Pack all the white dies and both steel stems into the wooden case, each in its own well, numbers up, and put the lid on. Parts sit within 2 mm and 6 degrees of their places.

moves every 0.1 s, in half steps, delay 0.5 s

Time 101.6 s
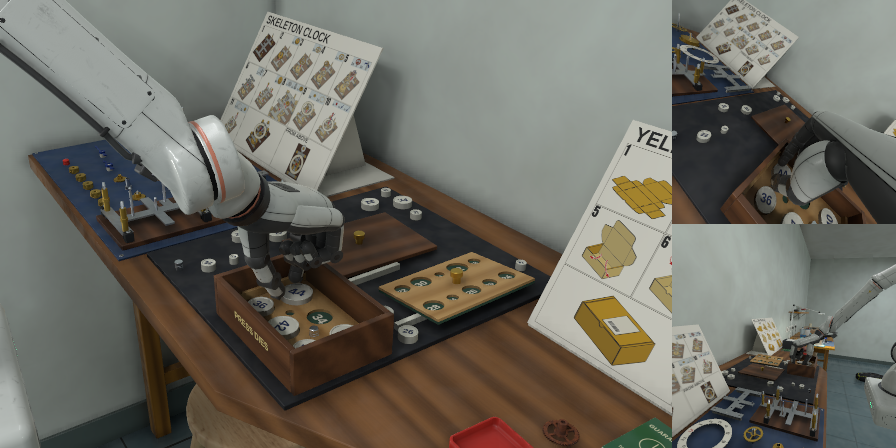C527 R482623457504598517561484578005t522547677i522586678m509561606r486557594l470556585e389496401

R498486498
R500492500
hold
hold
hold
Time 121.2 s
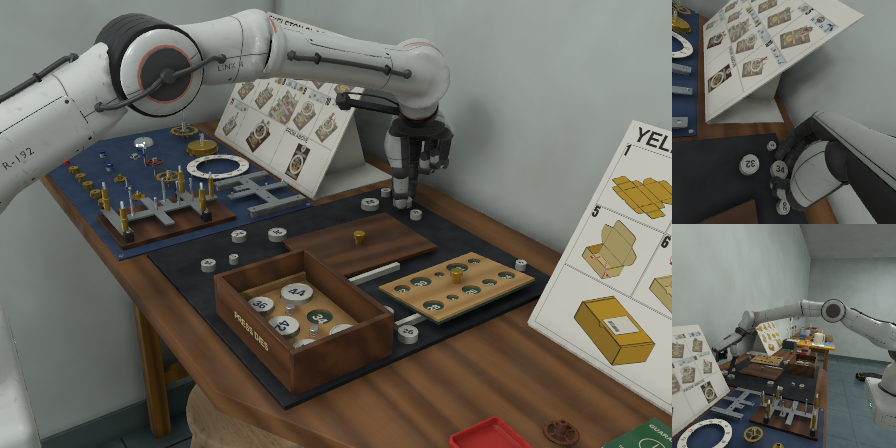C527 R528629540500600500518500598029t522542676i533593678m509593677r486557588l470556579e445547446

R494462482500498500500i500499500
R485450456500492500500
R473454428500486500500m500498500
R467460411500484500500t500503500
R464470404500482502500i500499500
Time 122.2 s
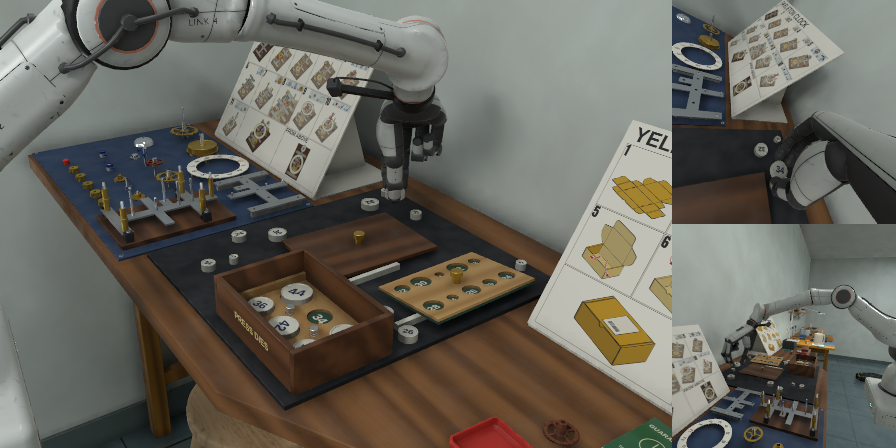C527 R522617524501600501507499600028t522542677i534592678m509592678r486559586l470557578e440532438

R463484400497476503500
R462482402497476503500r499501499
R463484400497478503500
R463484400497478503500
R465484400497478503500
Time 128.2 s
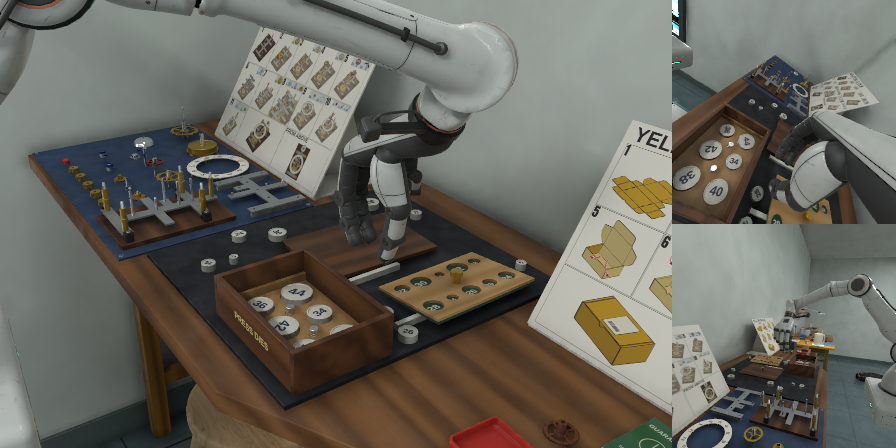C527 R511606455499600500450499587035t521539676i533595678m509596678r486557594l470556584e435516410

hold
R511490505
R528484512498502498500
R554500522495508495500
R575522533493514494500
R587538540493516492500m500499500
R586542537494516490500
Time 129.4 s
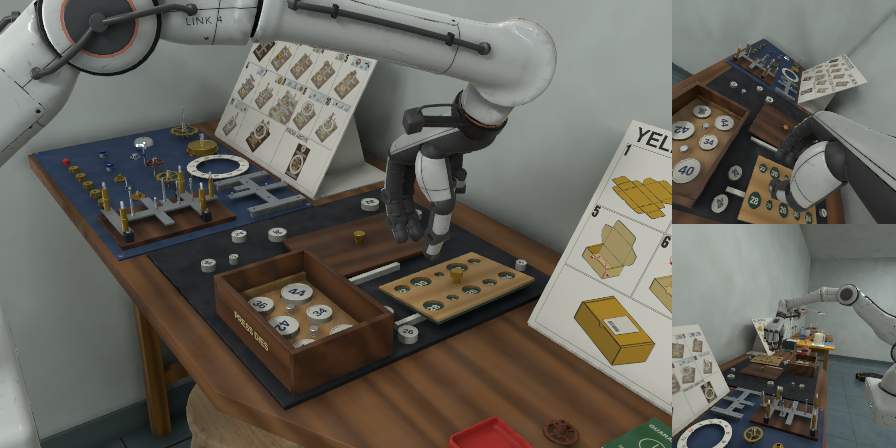C527 R529610463502600495458505591035t521539676i533595678m509595678r486557594l470556584e447529415

Rt500499500i501500500
Rt500503499i500498500m500497499r500501498l500500498
Rt500501500m500500499r500501500l500500501
Ri500499500m500499500l500500501
Rt500503500i500498500m500499500r500500497l501500498
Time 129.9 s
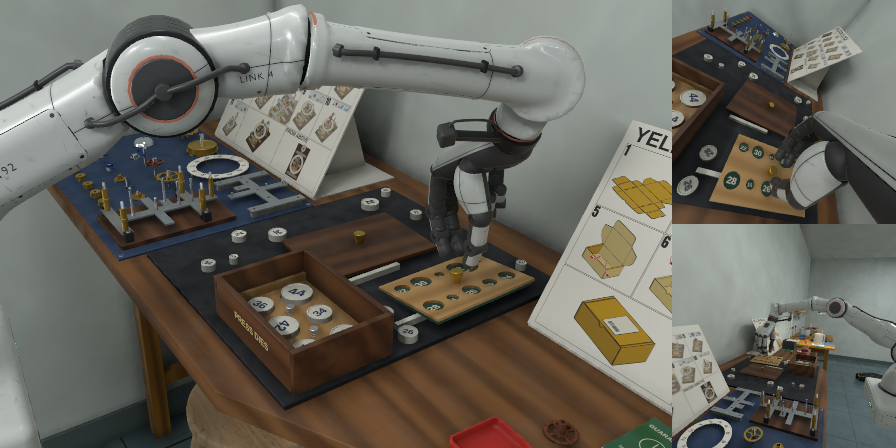C527 R543617468505599491466510593027t522542676i533591678m509590678r486557594l470556584e456543419

Rr500500496
Rt499500500i500499500m500501500r500499501l500500501
R496502499r500500503
R490516498
R487530495
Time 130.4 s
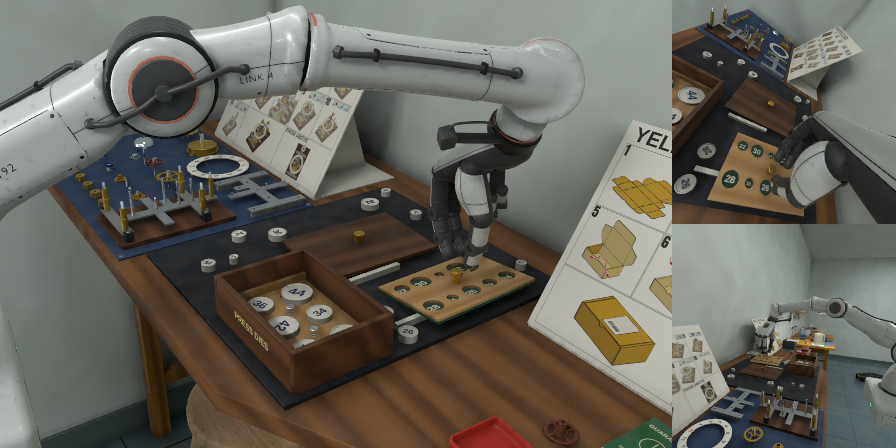C527 R543617468506599492466510593023t522544676i534589678m509587677r486558593l470556585e456543419

R491530496498500500500
R497522497
R498512500
R498506500
R498502500
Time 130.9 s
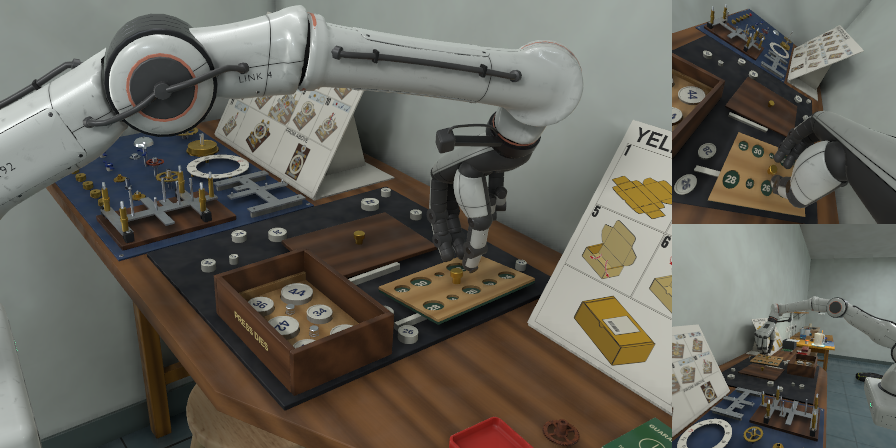C527 R542619468506599492466510593021t521545676i534587678m509588678r486557594l469556585e455542419

hold
hold
Rt500502500i500497500m500497500
Rt500504500i500495500m500495500
Ri500495500m500495500
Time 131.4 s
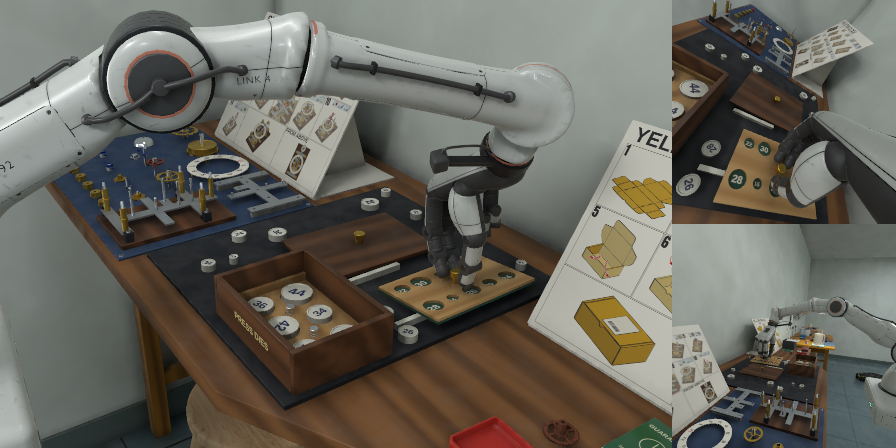C527 R541624468506599491466511593021t521545676i534587678m509588678r486557594l469556585e455542419

Rt500504500i500495500m500495500
Rt500504500i500495500m500501500
Ri500495500m500501500
Rt500499500i500499500m500499500
Rt501504499i499498499m500495499r500500499l501500499
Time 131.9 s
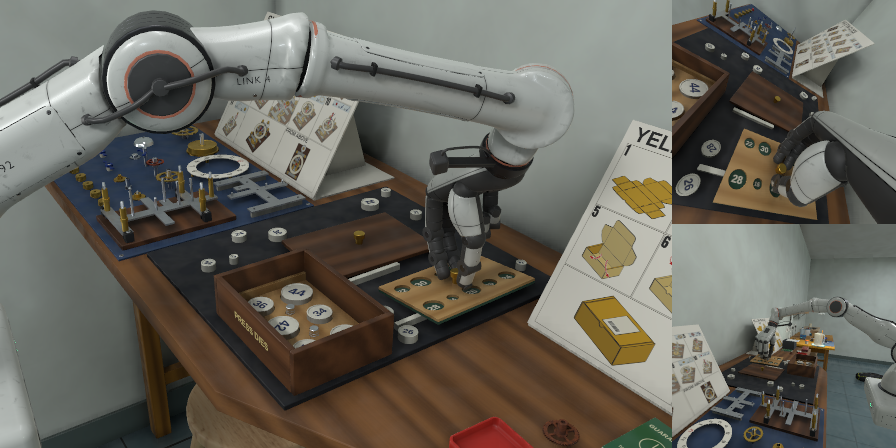C527 R541625468506599491466511593015t521547676i534584678m509584678r486557594l469556585e455542419

Rt501509497i499496498m500494498r500500496l501501496
hold
Rt501510497i499496499m499495498r500500496l501501496
Rr500500496l501501497
Rr500500496l501501497
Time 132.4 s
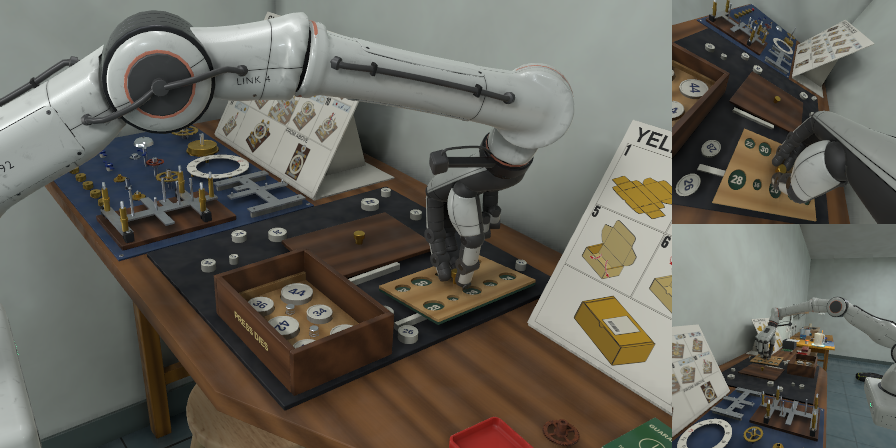C527 R541625468506599491466511593011t521549677i534579678m509583678r486557594l469556585e455542419

Rr500501496l500501497
Rr500501496l500500497
Rr499501496l500501497
hold
R498494500r499501497l500501497
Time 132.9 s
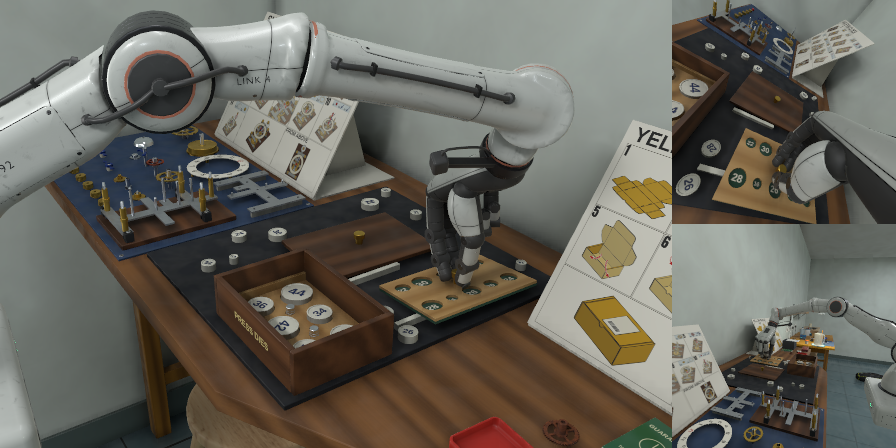C527 R541625468506599491466511593007t521551676i533578678m509582678r486557588l470557579e455542419

R497480497502506500500
R495466497502512500500
R484454490502518500500m500494498r500502499
R470450485502526500500r500502499
R459454481504530501500t500510497i499495498m500493497r500502499
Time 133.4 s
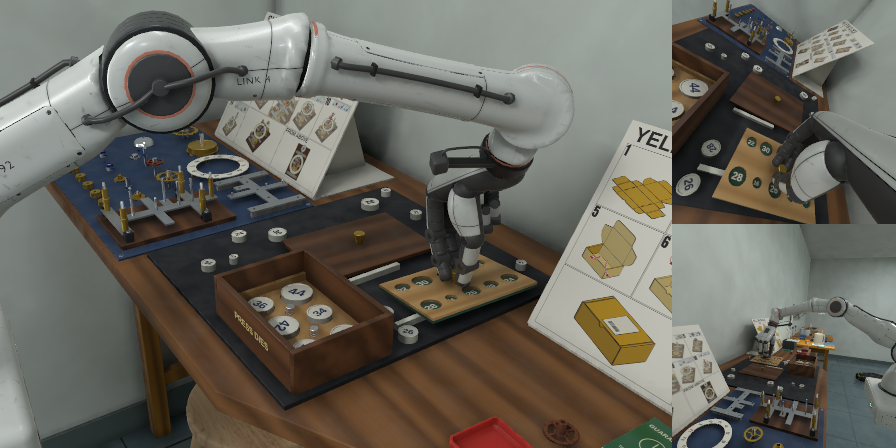C527 R541625468506599491466511593007t521551676i533578678m508582678r486558582l469559575e455542419

R456464478504528501500t500512497
R454474477504528501500
R452478477504530501500i499495498
R452482475502530500500t500512496
R454484476502530500500
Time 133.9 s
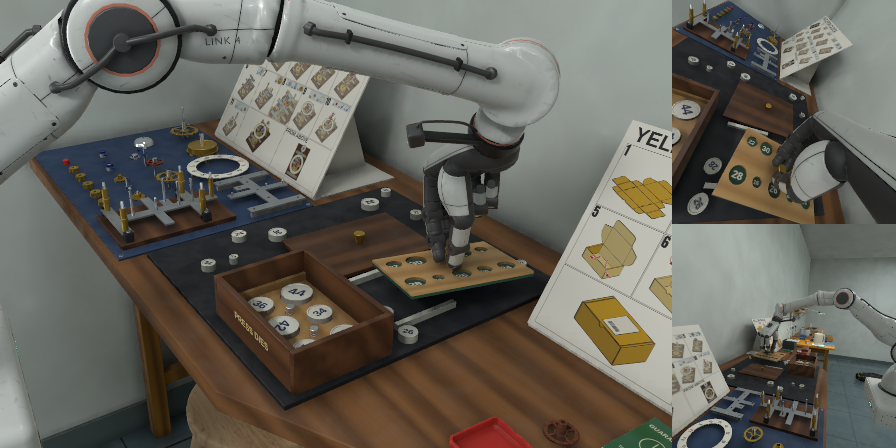C527 R537615465504600492482509598007t522551676i533578678m509581678r486560580l469559573e448531416

R454486477504528501500
R452488477504528501500
R454488477504530499500
R456490478502530498500
R454490476502528500500
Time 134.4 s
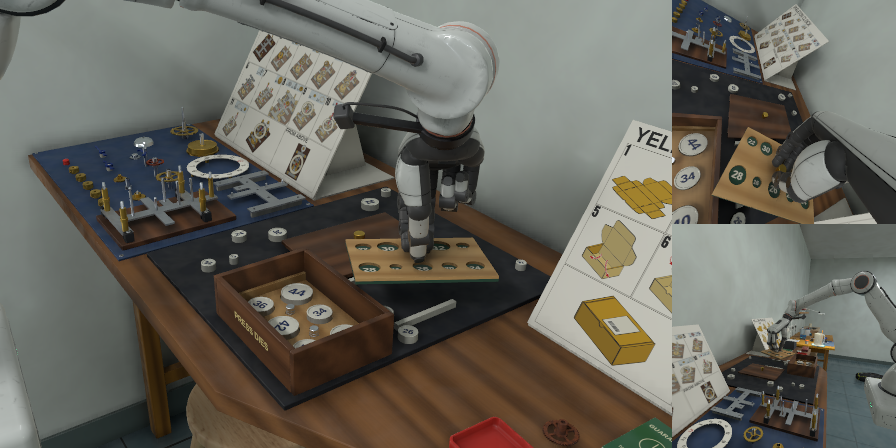C527 R525609459501600494510505599006t521552676i534578678m509582678r486561580l469559573e431513410

R454490477502528500500
R454490477502528498500
R452490477502528498500m500492496
R448490474502528498500
R448490474502528498500
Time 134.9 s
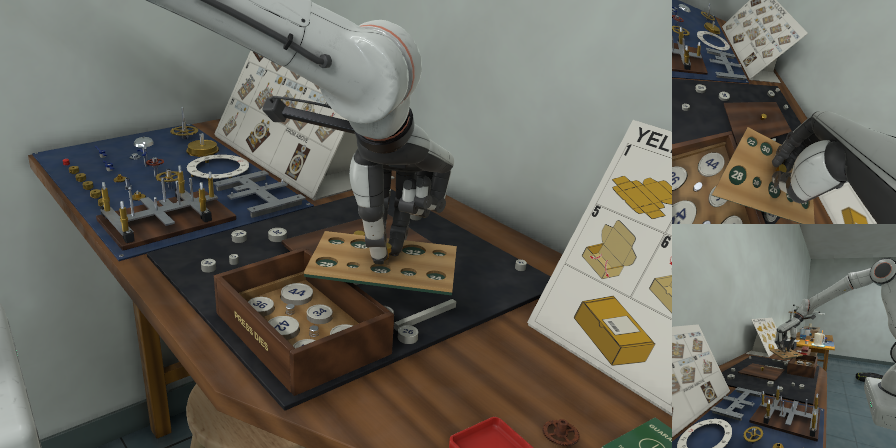C527 R512607453501600498538502592006t521552676i534578678m509582678r486561580l469559573e413503405

R448492474502528498500
R448496474502528500500
R452500477500524500500
R457506480500520500500
R472510488500514500500
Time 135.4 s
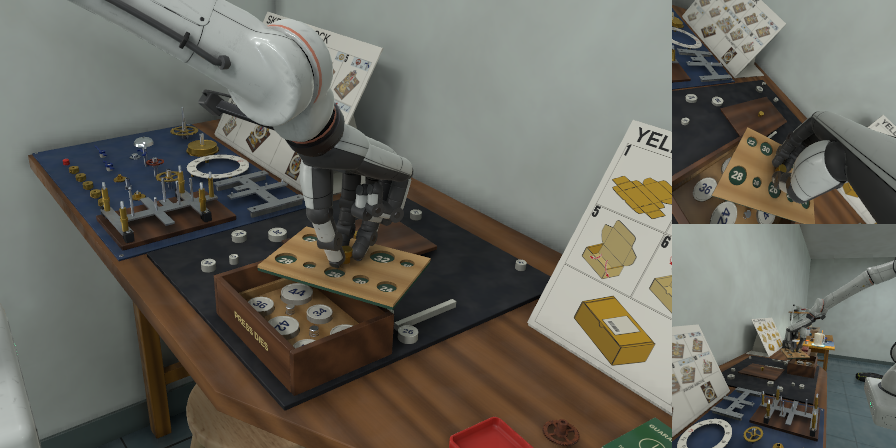C527 R499605447502600501562498578006t521552676i534577678m509582678r486561580l469559573e393497402

R487512493498508500500
hold
R500502498
hold
hold
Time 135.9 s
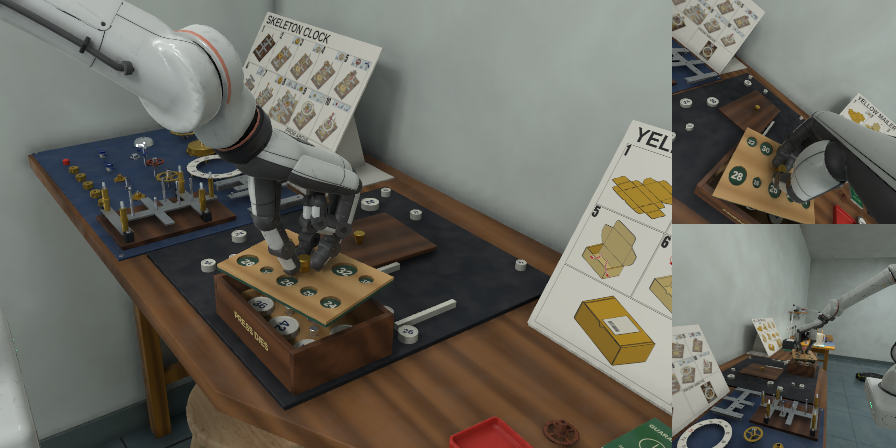C527 R487606441503600503579496562006t521552676i534577678m509581678r486561580l469559573e373496398

hold
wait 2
R500498500
hold
R500500500
hold
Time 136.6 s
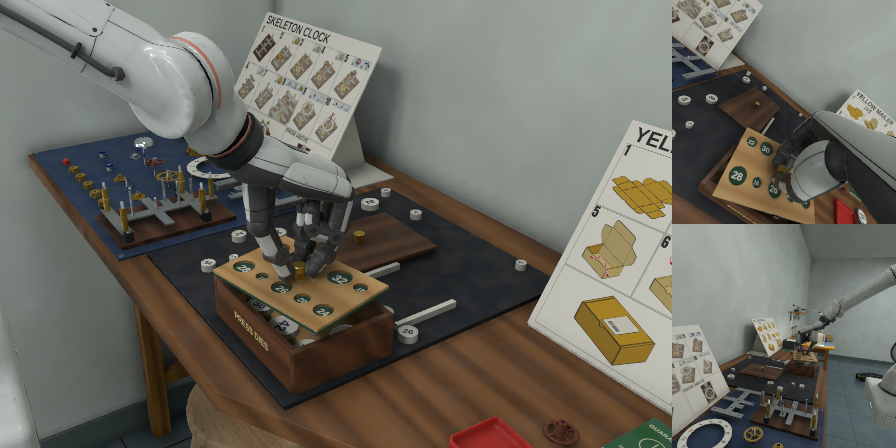C527 R486607441503600502580496560006t521552676i534577678m509581678r486561580l469559573e371496398

hold
R500510500498498500500
R500520502496496499500
R500520502
R500510500t499512496i499496499
R498504500
hold
R498500500
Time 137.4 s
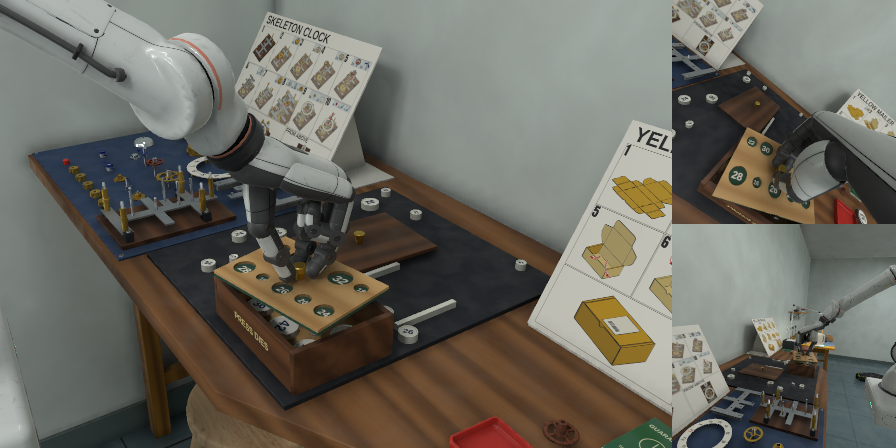C527 R486608441503600501580496560006t521552676i534577678m509581678r486561580l469559573e372496398

hold
hold
R500502498t500506498i500498499m500495498
Rt501500500i500499500m500499500
Rt500499500i500501500m500501500
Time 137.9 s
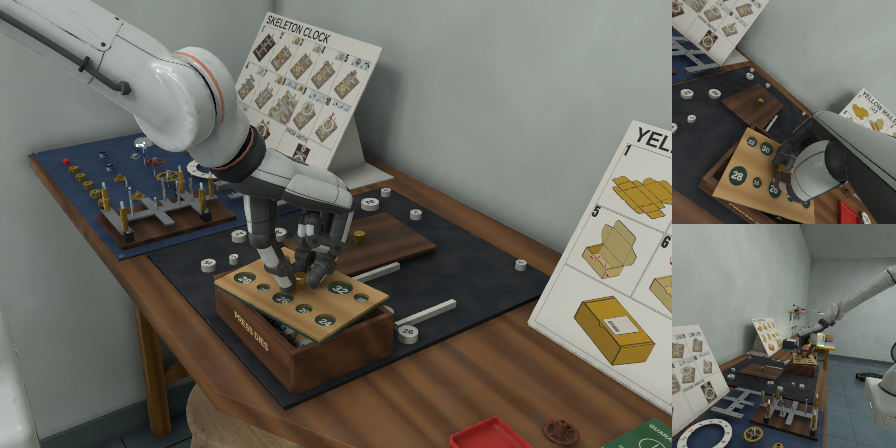C527 R486611441504600500579497561006t521552676i534578678m509582678r486561580l469559573e374496398

Rt500499500i500502500m500502500
Rt500498500i500503500m500503500
Rt500497500i500503500m500503500
Rt500493500i500508500m500505499r500499502l500499502
Rt500492501m500503500r500497509l501497508
Rt500492501m500502500r500499507l500499506
Rt500499501r500499504l500499503
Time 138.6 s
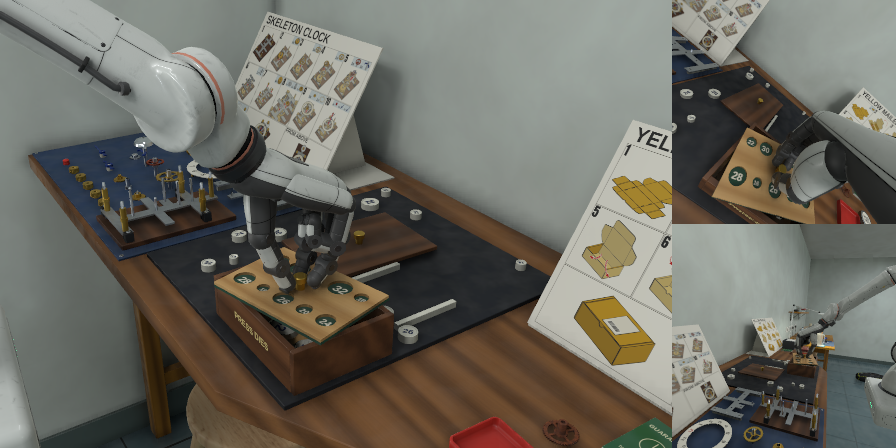C527 R486611441504600500579497561010t521550676i534579678m509584679r486561580l469559573e374496398

Rt500502500i500502501r500500503l500500502
R500498500t500503500i500502501
R500488502r500500503l501500502
R501470504i500502500r500500503l501500502
R509458525i500500499r500500503l501500502
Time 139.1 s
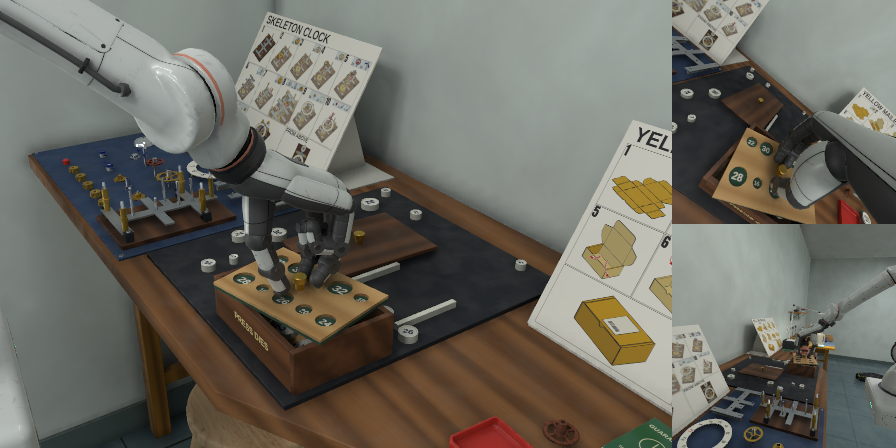C527 R486612441504600500579497561024t521542677i534586678m509588678r486559587l469557579e374496398

R518456555i500499500l500500502
R527472582500502502500i500499500r500499502l500500502
R530492595500504502500l501499502
R533508602l501499501
R533514602502504500500
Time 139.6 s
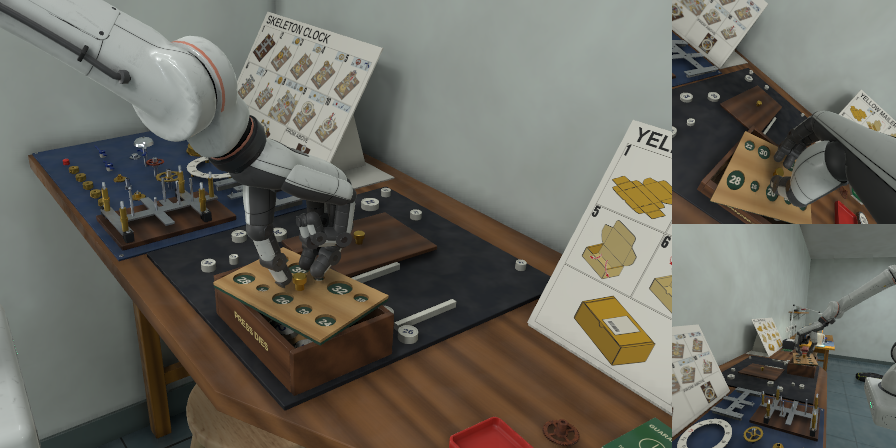C527 R487608442504600500579497561022t521545677i534589678m509588678r486558591l469556582e373496398

R531516601
R530518603502504498500
R531520601502504498500
R531520599504504499500
R533518602504504499500
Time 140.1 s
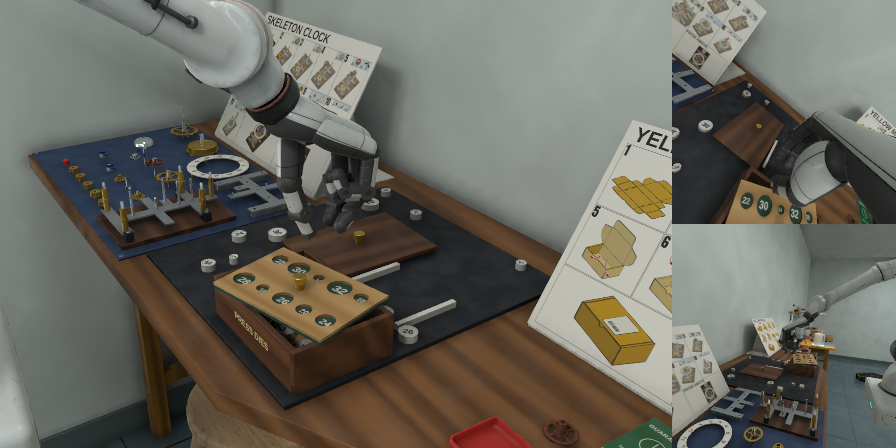C527 R494604466502600499580499560022t521545677i534588678m509588678r486557594l470555584e384496401

R533518602502504498500
R531518599502504498500
R531520599502506498500
R533520600
R533518600504504499500
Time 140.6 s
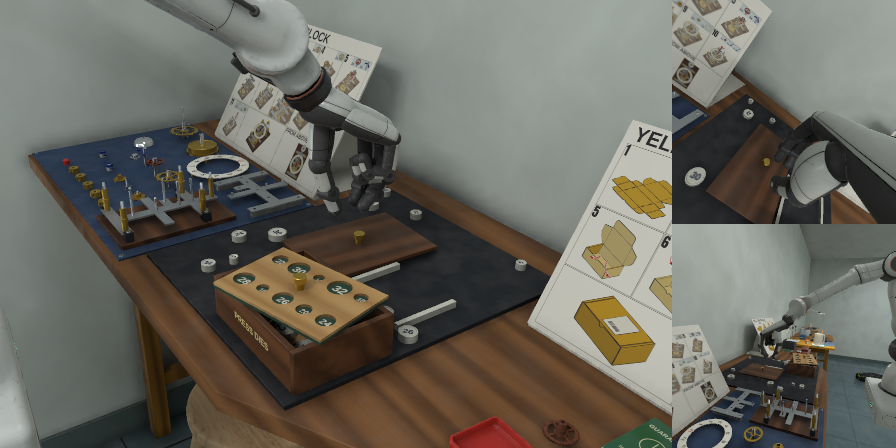C527 R503609493500600499583500556022t521545677i534588678m509588678r486557594l470555584e401500415

R533518600504504499500
R532520597502504498500
R530518588502504498500
R526516575
R519512553
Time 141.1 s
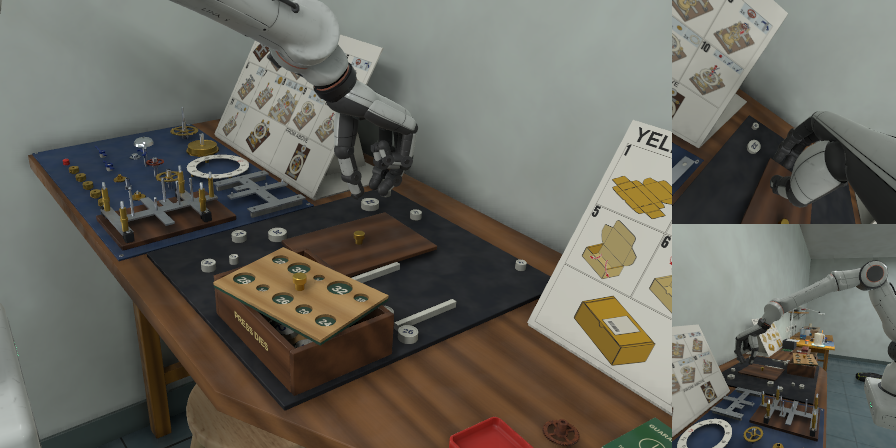C527 R512614518500600499585501553022t521545677i534588678m509588678r486557594l470555584e416511433

R511510533
R507506516
hold
hold
hold
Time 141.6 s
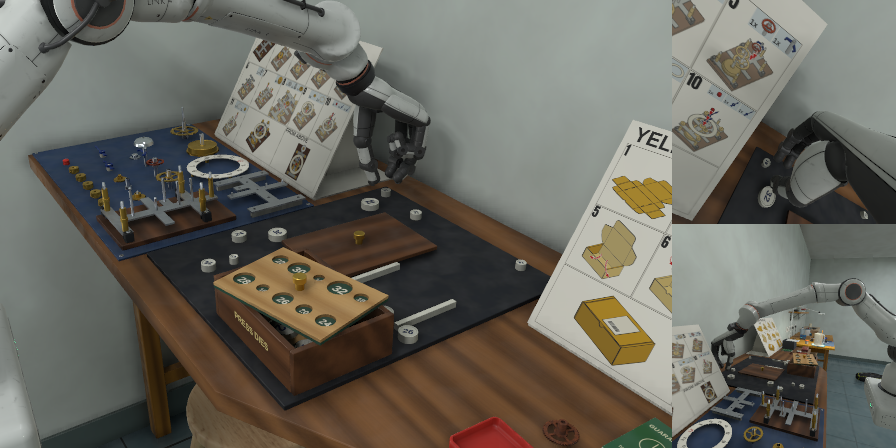C527 R520620546499600499586501550022t521545677i534588678m509588678r486557594l470555584e426529450

hold
hold
hold
hold
R499496496
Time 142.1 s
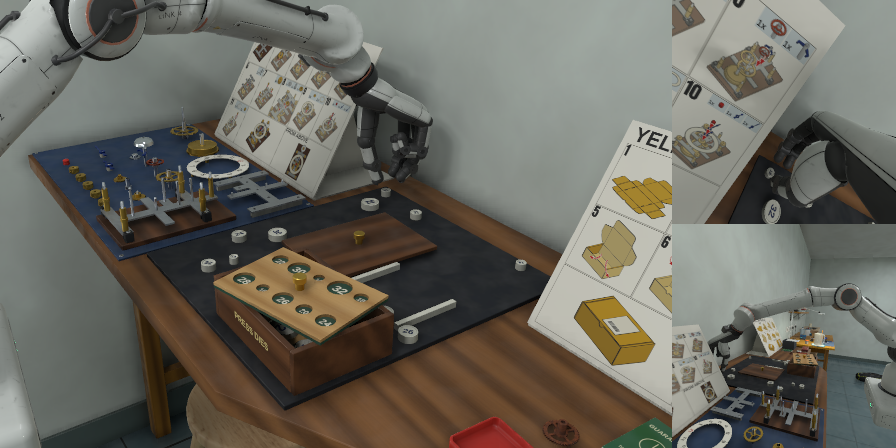C527 R522621549500600500586500550022t521545677i534588678m509588678r486557594l470555584e428534453

R499494496
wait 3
R495516503
R494532509500502500500
R495534505
R498522500
R499510496
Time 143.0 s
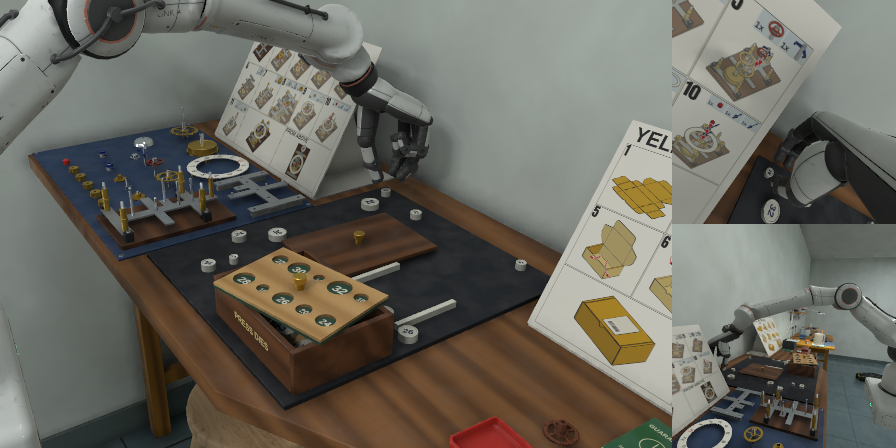C527 R522621549500600500586500550022t521545677i534588678m509588678r486557594l470555584e428533453

R498504498
R500502498
R500504498
hold
hold
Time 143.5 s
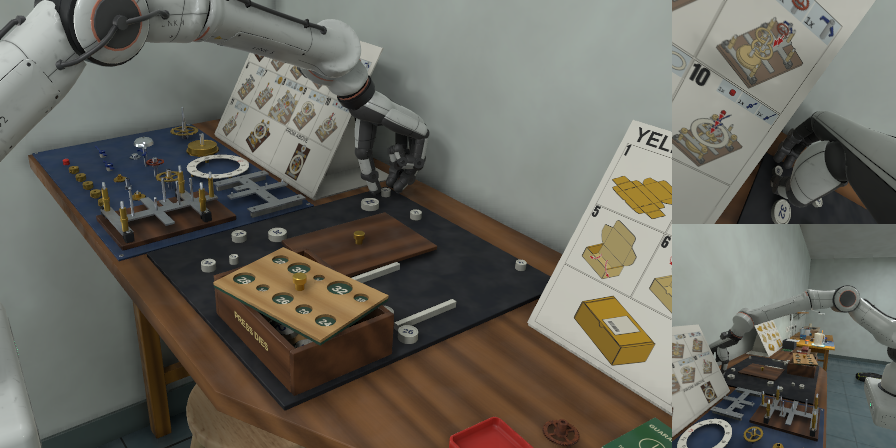C527 R521628551499600500587500550022t521545677i534588678m509588678r486557594l470555584e429536455

R499498496t500501500m500499500
R499496496t500505499i500498500m500497499r500500498l500500499
R500496498t500505499r500500496l501500496
Rt500505499i499497499m500497499r500500496
Rr500500496l501501496
Rt500499501i500498500m500499501r500500504l500500504
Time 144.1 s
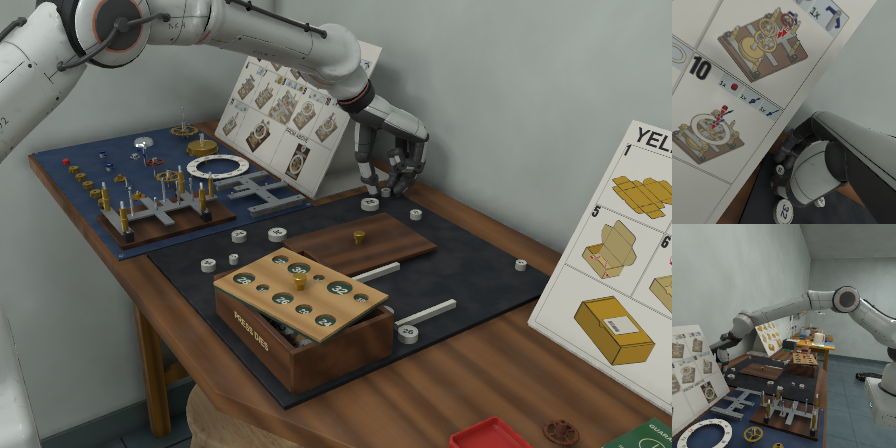C527 R521629551499600500587500550022t521545677i534588678m509588678r486557594l470555584e429536455

Rt500501501i501498501m500496501
Rt500502501i501497501
Rt500504500i500495500m500494500l500500501
Rt500500499i500494500m500499500
Rt500503499i499498499m500498499
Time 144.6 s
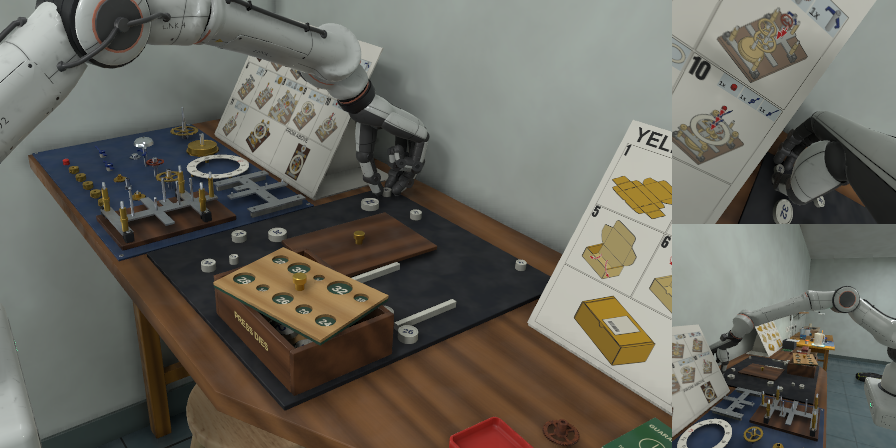C527 R521629551499600500587500550013t521550676i533584677m509585677r486557589l470556580e429536455

Rt501507498i499498499m499497498r500500498l500500498
Rt501507499i499500499r500500496l501500496
Rm500498499r500500496
Ri500498499r500500496l501501496
Ri500497499r499501497
